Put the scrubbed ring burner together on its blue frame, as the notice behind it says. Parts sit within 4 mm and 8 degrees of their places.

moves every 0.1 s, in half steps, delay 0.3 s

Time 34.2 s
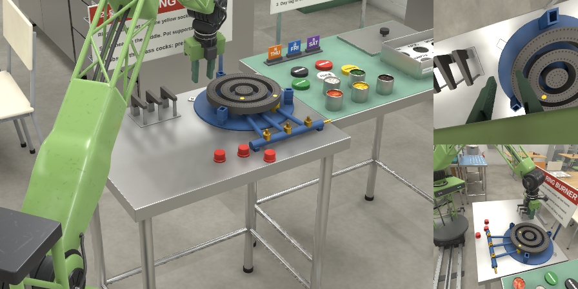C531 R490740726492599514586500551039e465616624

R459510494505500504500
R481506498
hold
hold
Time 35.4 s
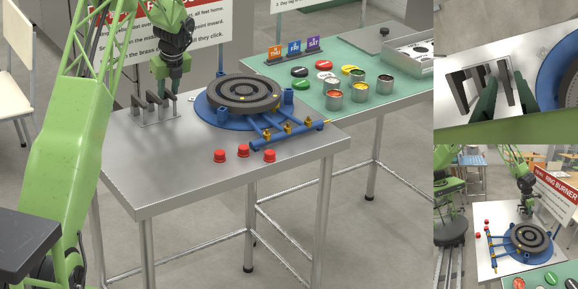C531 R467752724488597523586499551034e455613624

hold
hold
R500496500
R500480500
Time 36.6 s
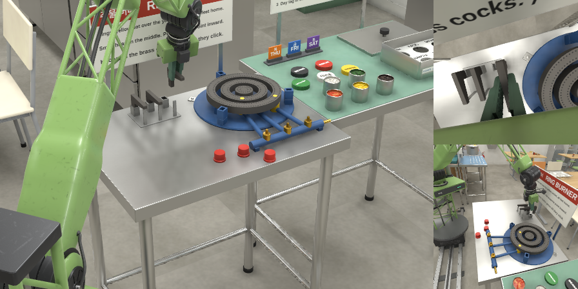C531 R475739729488597522586499551011e457611622

R592504567
R583506563
R572508554502502501500
R550508539
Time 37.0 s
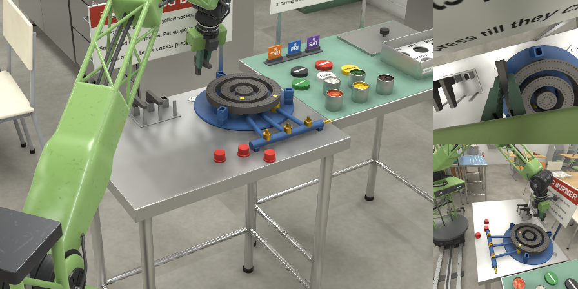C531 R495737744487597522586500551011e468625630

R533508523500500500500
R514504511
hold
R500498500
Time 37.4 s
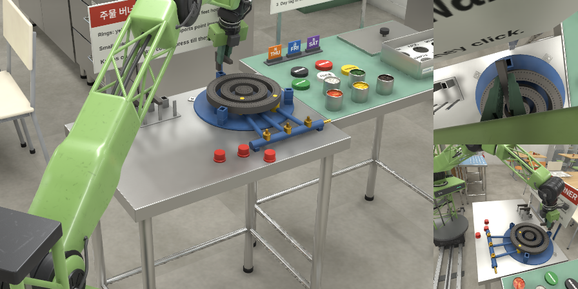C531 R508739754487597522586500551011e477641637

hold
R500502500
R498510499
R498520499
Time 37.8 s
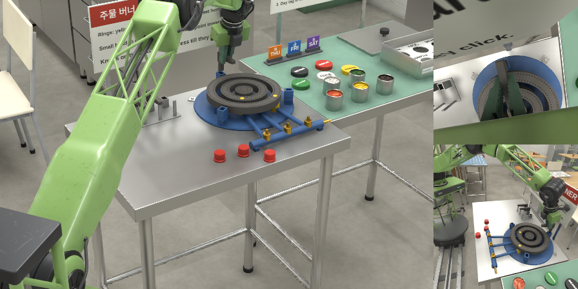C531 R510740755487597522586500551011e479644638

R497526500502498501500
R500528500
R500526500500500500500
R500524500
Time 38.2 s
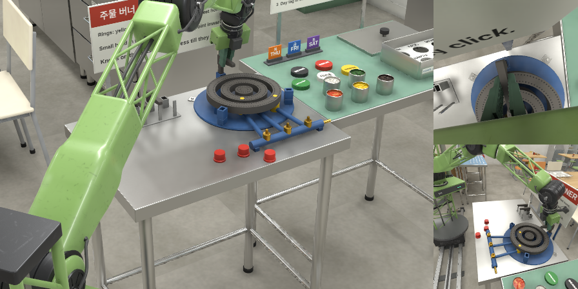C531 R509743755487597522586500551011e479645638

R498514499
hold
hold
R500500500500500500515
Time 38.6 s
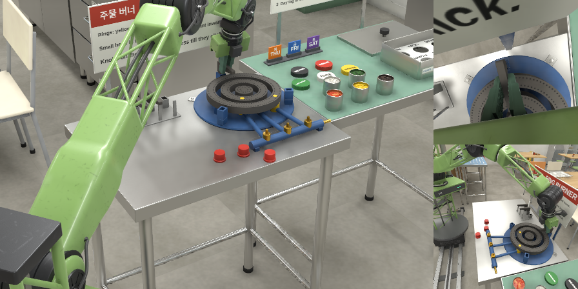C531 R509749755487597522586500551011e479647639

hold
hold
hold
R500496500
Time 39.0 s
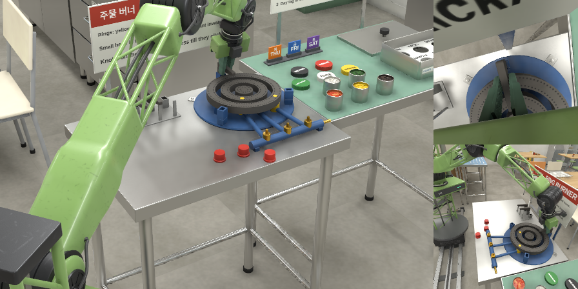C531 R509749755487597523586500551020e479647640

R498476499
R495454496
R475440483
R450442466
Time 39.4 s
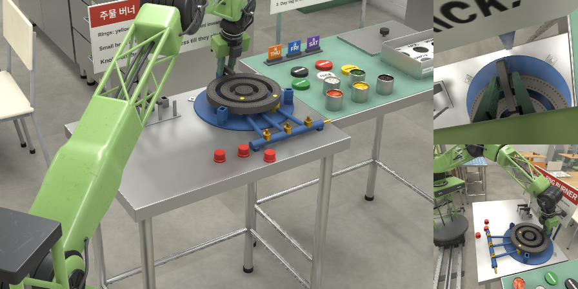C531 R509748755487597522586500551026e479647639

R424456445
R408482433499500502503
R397502427
R396512426
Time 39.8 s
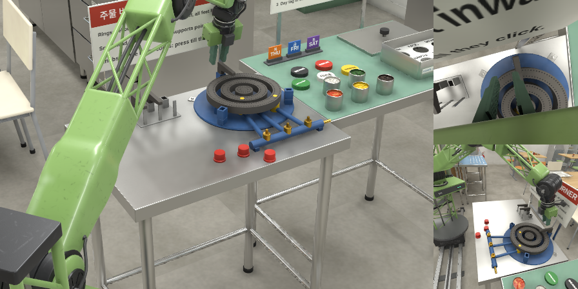C531 R502736750487596523586500551026e475636635

R397516424
R400518427
R406520432497500500500
R417520440497500500503
